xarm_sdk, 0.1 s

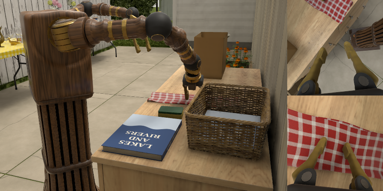R 580 -247 840, 32 34 -88, 73 -68 0, 48. L 493 111 1018, 6 -50 -87, -99 -12 0, 51. Camera -156 -1282 1279, 40 86 -32, 90 -43 -3
right.set_servo_cartesian([580.1, -246.9, 840.2, 179.9, -27.9, 47.2])
right.set_gripper_position(412)
left.set_servo_cartesian([492.9, 111.1, 1017.8, -179.9, -30.1, -83.1])
left.set_gripper_position(434)

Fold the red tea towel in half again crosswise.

right.set_servo_cartesian([579.5, -247.2, 834.5, 180.0, -27.4, 47.2])
left.set_servo_cartesian([494.2, 110.7, 1017.0, -180.0, -30.0, -83.1])
